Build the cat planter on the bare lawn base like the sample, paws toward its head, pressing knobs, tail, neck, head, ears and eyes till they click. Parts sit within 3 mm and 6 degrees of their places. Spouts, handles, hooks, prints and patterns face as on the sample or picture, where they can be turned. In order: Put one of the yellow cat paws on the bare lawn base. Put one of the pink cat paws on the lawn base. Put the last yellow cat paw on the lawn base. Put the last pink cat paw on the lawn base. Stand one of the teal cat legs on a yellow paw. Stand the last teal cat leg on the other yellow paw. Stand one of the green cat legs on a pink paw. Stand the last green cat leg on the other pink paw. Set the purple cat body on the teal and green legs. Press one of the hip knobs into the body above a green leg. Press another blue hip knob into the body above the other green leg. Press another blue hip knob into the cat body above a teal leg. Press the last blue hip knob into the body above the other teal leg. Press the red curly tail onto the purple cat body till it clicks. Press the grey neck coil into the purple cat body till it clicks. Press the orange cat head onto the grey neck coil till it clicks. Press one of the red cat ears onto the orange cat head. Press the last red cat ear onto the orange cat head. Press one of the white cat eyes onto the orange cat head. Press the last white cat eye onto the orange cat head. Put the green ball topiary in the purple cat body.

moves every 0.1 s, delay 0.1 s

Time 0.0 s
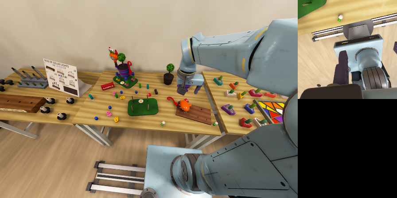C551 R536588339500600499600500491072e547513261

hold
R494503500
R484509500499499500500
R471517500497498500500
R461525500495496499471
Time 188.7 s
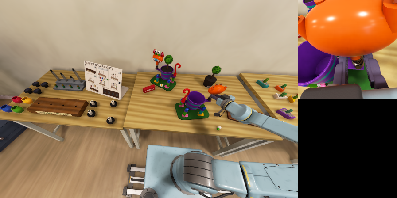C551 R604622366472532591596505528024e639571249

hold
hold
hold
hold
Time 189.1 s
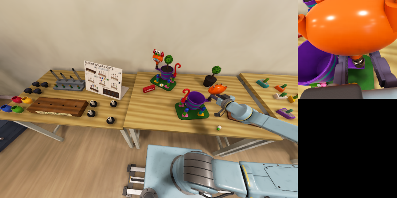C551 R604622366472533590596506527031e639571249

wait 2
R499499499
R498499499
R498500499
hold
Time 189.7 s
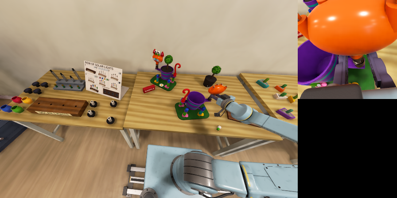C551 R604622365472533590596506527030e639570249

hold
hold
R503500490
R506500478
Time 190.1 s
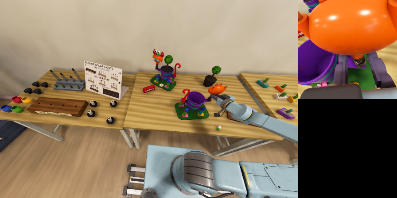C551 R603622365472533590596506527030e639570249

R509500464
R508500456500499501500
R502500452
R495500455
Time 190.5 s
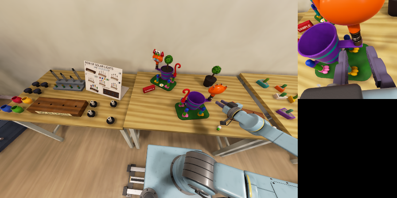C551 R607622349472533590596506528030e637577231

R493500466
R496500476
R498501488
hold
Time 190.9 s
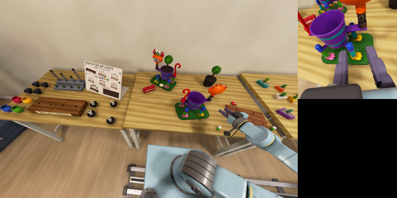C551 R605622335472533590596506528030e631583212

hold
hold
hold
B500509500
B500523500
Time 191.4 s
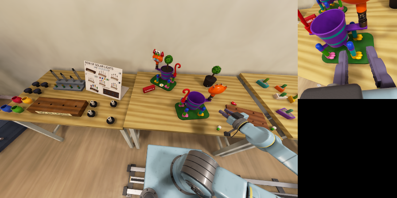C551 R605622335472533590596506528030e631584211

B499535500
B499536500
B500526500
hold
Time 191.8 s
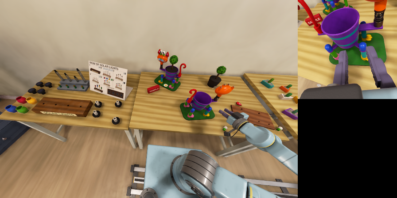C551 R605622335472533590596506528030e631584211

hold
hold
hold
hold
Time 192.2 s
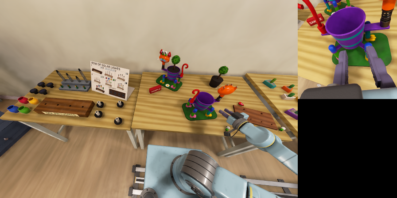C551 R605622335472533590596506528030e631584211

R500488500
R500473500
R500459501
R501451502498501502522
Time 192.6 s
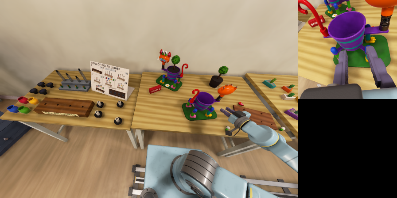C551 R605617335472533590596506528030e629581210

R501452502494503506500
R501458503490505510500
R501466505488507511500
R502471506487508511500
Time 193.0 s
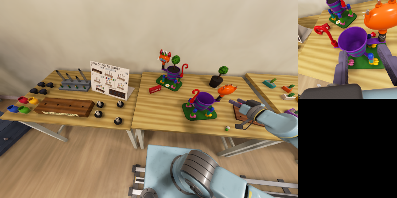C551 R605597335473539588596516523052e623568210

R502474508487508512500
R503475510488508512500
R503476512488509511500
R503478513488510510500
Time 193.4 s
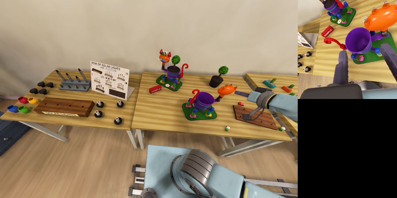C551 R606585339475551582593536506052e614552216

R504479516488510510500
R505481518488510510500
R505484520488511509500
R505487522488512509500
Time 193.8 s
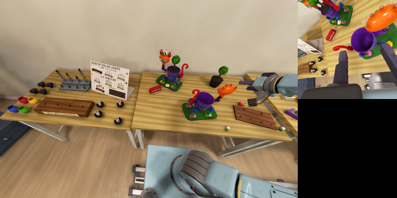C551 R608576346478562575586549484052e605538227

R505489524488512509500
R506492525488512508500
R506495525489513507500
R506497526489513507500
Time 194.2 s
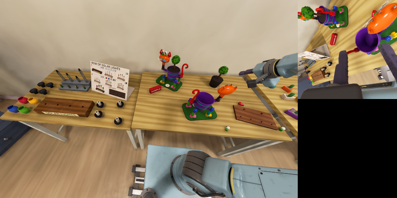C551 R610571357482574565572555457052e595526248

R506500526489513507500
R506502526489514507500
R506505526490515506500
R506508525490515505500
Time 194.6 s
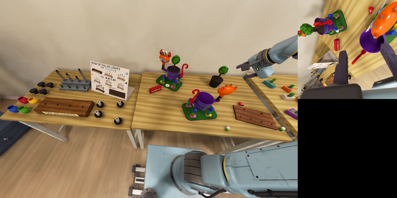C551 R612571367485582556557553437052e593523262

R506511524490515505500
R505513523490515505500
R505516522490515504500
R505518521490516504500
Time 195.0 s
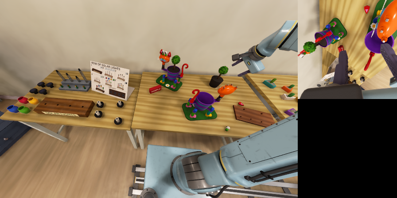C551 R615576378490589545536546419052e594525277

R505520519491516503500
R504521517491517502500
R503523515491516502500e505512527
R503524513491517502500
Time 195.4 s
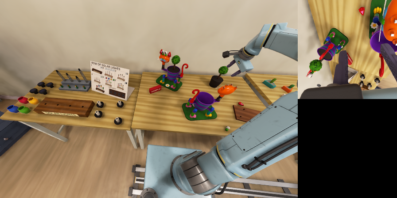C551 R617584386495594533513534407052e595530291

R505525511491517501500
R502525510492517501500
R502527509492517500500
R503527508492517499500
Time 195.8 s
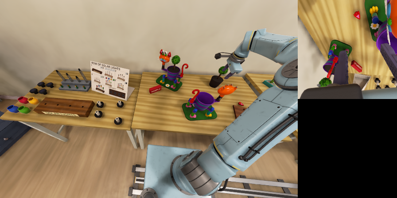C551 R618597392501598519484519403052e596536305

R502527507492517499500
R502527505492517499500
R502528505493518498500
R502527504493517497500
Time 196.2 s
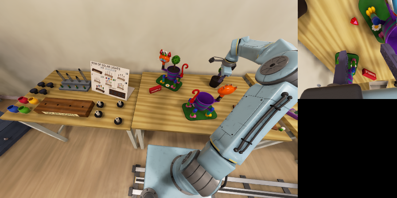C551 R619607394505600508463509408052e595541313

R501527503493517497500e499516521
R502528503493517496500e500517520
R502528502493518496500
R501528503494517495500
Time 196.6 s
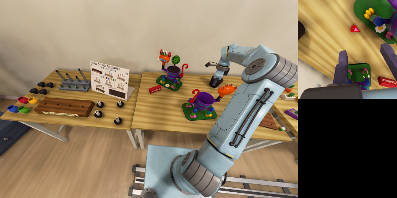C551 R620620396510599495440502420052e594547322

R500527502494517494500
R500527501494517494500
R501527501494516494500
R501528501495516493500
